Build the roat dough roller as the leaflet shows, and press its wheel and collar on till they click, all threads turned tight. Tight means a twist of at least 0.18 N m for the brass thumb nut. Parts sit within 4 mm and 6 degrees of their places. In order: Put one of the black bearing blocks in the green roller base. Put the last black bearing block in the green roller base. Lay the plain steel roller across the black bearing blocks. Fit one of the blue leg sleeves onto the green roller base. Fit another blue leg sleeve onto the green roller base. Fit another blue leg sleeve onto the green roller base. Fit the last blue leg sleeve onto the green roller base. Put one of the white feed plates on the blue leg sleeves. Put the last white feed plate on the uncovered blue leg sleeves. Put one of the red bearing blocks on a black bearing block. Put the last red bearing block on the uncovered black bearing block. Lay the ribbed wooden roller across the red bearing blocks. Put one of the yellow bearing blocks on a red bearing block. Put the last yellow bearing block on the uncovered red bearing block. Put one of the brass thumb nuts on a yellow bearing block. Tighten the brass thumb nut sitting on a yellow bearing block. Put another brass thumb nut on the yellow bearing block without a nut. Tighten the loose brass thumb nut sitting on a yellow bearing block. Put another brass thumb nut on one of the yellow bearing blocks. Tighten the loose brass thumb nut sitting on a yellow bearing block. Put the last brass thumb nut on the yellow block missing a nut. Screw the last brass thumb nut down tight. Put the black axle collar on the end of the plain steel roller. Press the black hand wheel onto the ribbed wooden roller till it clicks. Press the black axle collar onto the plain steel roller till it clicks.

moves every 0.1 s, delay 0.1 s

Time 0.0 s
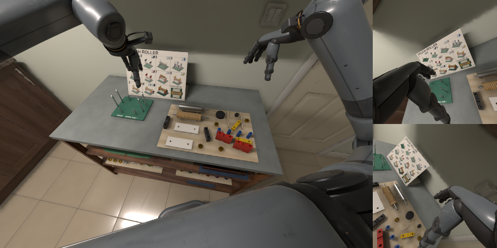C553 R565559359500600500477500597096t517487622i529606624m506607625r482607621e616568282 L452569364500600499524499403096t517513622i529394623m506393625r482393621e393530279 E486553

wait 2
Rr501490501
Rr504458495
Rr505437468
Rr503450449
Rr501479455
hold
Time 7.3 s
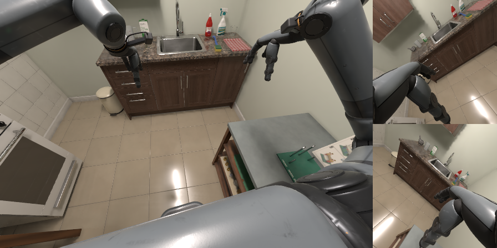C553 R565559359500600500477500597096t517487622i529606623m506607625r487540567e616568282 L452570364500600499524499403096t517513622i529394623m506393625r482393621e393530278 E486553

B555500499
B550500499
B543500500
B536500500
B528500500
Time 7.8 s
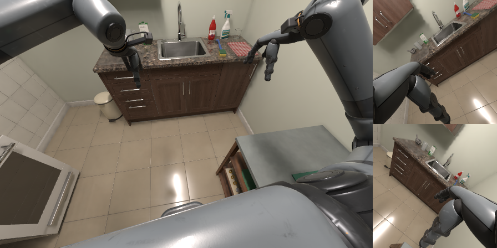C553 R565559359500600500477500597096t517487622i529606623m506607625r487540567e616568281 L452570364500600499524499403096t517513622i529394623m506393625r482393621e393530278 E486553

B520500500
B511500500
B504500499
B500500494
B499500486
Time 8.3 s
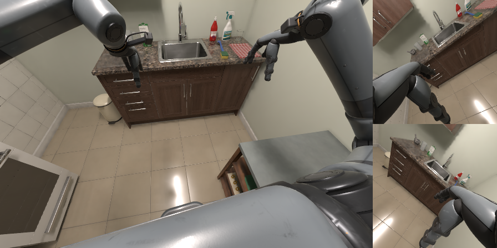C553 R565559359500600500477500597096t517487622i529606623m506607625r487540567e616568281 L452570364500600499524499403096t517513622i529394623m506393625r482393621e393530278 E486553

B499500477
R502501501 B500500469
L502501502 B501500463
L502500501 B500500456
B500500450
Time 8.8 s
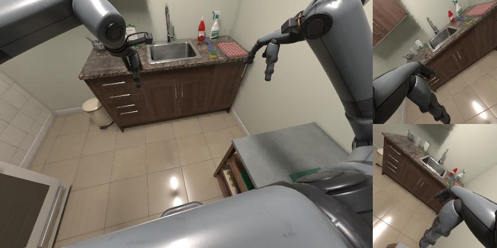C553 R565559359500600500477500597096t517487622i529606623m506607625r487540567e616568282 L452570364500600499524499403096t517513622i529394623m506393625r482393621e393530279 E486553

R501499498 B500500444
B500500439
L501500500 B500500434
B500500430
B500500426
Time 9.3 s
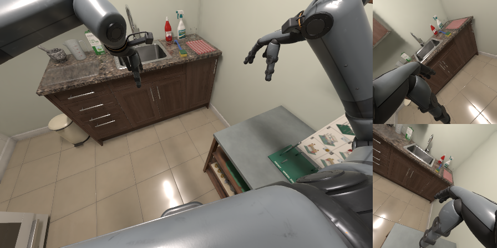C553 R565559359500600500477500597096t517487622i529606623m506607625r487540567e616568282 L452570364500600499524499403096t517513622i529394623m506393625r482393621e394530279 E486553

R501500499 B500500422
L501499499 B500500418
B500500417
B500500416
B500500416
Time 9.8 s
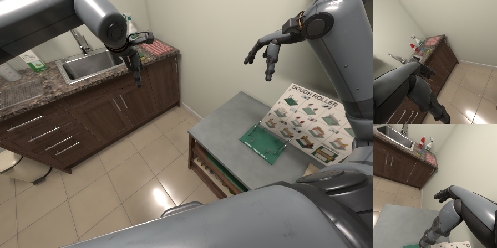C553 R565559359500600500477500597096t517487622i529606623m506607625r487540567e616568282 L453570364500600499524499403096t517513622i529394623m506393625r482393621e394530279 E486553

B500500416
B500500417
B500500418
B500500421
B500500425
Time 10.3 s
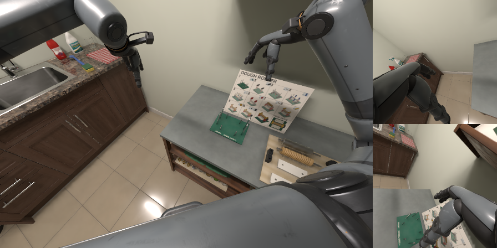C553 R565559359500600500477500597096t517487622i529606623m506607625r487540567e616568282 L453570364500600499524499403096t517513622i529394623m506393625r482393621e394530279 E486553

B500500429
B500500433
L499500499 B500500438
B500500444
B500500449
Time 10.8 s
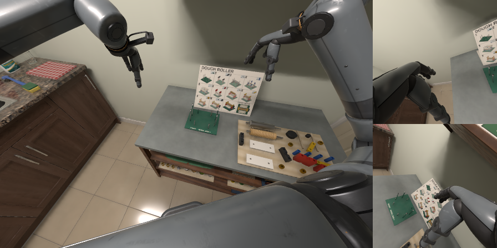C553 R565559359500600500477500597096t517487622i529606623m506607625r487540567e616568282 L453570364500600499524499403096t517513622i529394623m506393625r482393621e394530279 E486553

R498500500 B500500456
L498500499 B500500463
B500500470
B500500477
R499499500 B500500485
